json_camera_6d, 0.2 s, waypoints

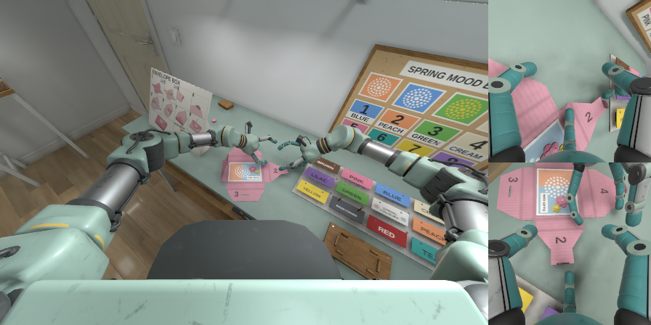R 180 -7 707, -71 33 62, 42 -51 75, 104, tips 0 -60 147, 52 30 147, -52 30 147. L 101 -62 779, 72 16 67, 63 -56 -54, 104, tips 0 60 147, 52 -30 146, -52 -30 147. Base. Head 0 52. Camera 620, 0 -61 -79
{"right": {"position": [0.180, -0.007, 0.707], "rotation": [-0.563, -0.796, -0.220, 0.422, -0.507, 0.752], "gripper": 0.104, "thumb": [0.000, -0.060, 0.147], "index": [0.052, 0.030, 0.147], "middle": [-0.052, 0.030, 0.147]}, "left": {"position": [0.101, -0.062, 0.779], "rotation": [-0.288, -0.817, 0.500, 0.628, -0.555, -0.545], "gripper": 0.104, "thumb": [0.000, 0.060, 0.147], "index": [0.052, -0.030, 0.146], "middle": [-0.052, -0.030, 0.147]}, "base": [0.000, 0.000, 0.000], "head": [0.000, 0.907]}

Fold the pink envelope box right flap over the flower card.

{"right": {"position": [0.155, 0.007, 0.709], "rotation": [-0.563, -0.796, -0.224, 0.421, -0.509, 0.751], "gripper": 0.103, "thumb": [0.000, -0.060, 0.147], "index": [0.052, 0.030, 0.147], "middle": [-0.052, 0.030, 0.146]}, "left": {"position": [0.105, -0.057, 0.779], "rotation": [-0.219, -0.844, 0.489, 0.643, -0.502, -0.578], "gripper": 0.114, "thumb": [0.000, 0.060, 0.147], "index": [0.053, -0.031, 0.146], "middle": [-0.059, -0.043, 0.145]}, "base": [0.000, 0.000, 0.000], "head": [-0.002, 0.906]}
